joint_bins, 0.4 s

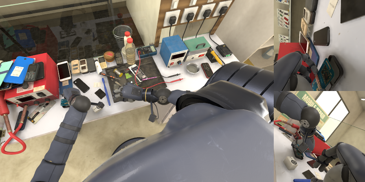R joints -24 45 -25 123 66 -3 -42, 366 -114 86, 47 43 -77, 56 52 64, 18, tips 15 30 124, 24 63 125, 7 63 125, -10 40 66, -22 39 59. L joints 19 11 -52 93 -28 -77 17, 530 98 21, 26 60 -76, -92 40 0, 22, tips 17 -21 107, 17 -71 108, 6 -45 63, -10 -42 56, -22 -41 51. Torso joints 729. Base. Head -35 62. Camera 102 -37 661, 38 -27 -89, -58 -82 0

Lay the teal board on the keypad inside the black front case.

128 128 128 128 128 128 128 49 128 128 128 128 128 128 128 128 128 128 128 128 128 128 128 127 127 127 123 127 132 131 18 128 128 128 128 128 128 128 128 128 128 128 128 128 128 128 128 128 128 128 128 128
